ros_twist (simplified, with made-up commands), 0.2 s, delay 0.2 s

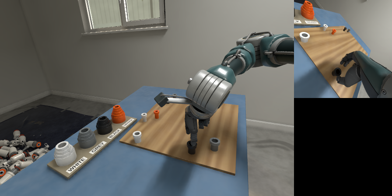R 358 -326 75, 0 -1 -100, 10 -100 1, 40, tips 15 19 125, 24 74 125, 6 75 125, -10 40 66, -21 40 59. Base. Camera 376 124 406, 23 -89 -40, -97 -22 -9

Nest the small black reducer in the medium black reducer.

twist: {linear: {x: 0.001, y: 0.001, z: -0.017}, angular: {x: 0.00, y: 0.00, z: 0.00}}
gripper: {position: 0.040}
thumb: {thumb_x: 0.000, thumb_y: 0.000, thumb_z: 0.000}
index: {index_x: 0.000, index_y: 0.000, index_z: 0.000}
middle: {middle_x: 0.000, middle_y: 0.000, middle_z: 0.000}
ring: {ring_x: 0.000, ring_y: 0.000, ring_z: 0.000}
little: {little_x: 0.000, little_y: 0.000, little_z: 0.000}
cmd_vel: {linear: {x: 0.000, y: 0.000}, angular: {z: 0.00}}
